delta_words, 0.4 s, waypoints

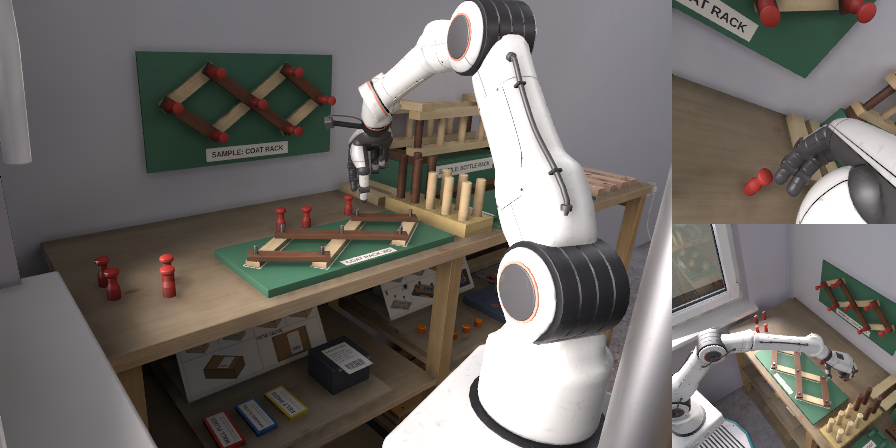R 77 357 1277, 5 100 5, -11 -5 99, 64, tips 21 23 177, 33 110 178, 9 106 178, -14 58 93, -30 56 84. Base. Camera 444, 1 34 94, 100 -3 0

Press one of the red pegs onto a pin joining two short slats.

R right 0 close 28t500516500i500486500m500488500r500500500l500500499 B500500500
